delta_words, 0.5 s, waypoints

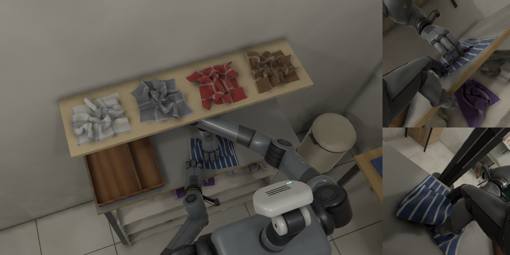R 120 1478 705, -3 100 9, 27 10 -96, 68, tips 17 5 124, 27 89 125, 6 89 125, -16 86 121. L 59 1503 592, -1 93 38, 3 38 -93, 73, tips 16 -3 123, 28 -91 125, 6 -92 124, -17 -91 121. Base. Camera 1501, 2 88 48, 100 -3 0

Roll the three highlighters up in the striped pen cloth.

R right 0 close 15t500507500i500498501m500499500r500498500 L right 5 down 1 near 16 tipaway 0 close 2t500500500i500501499m500503501r500500500 B500500500
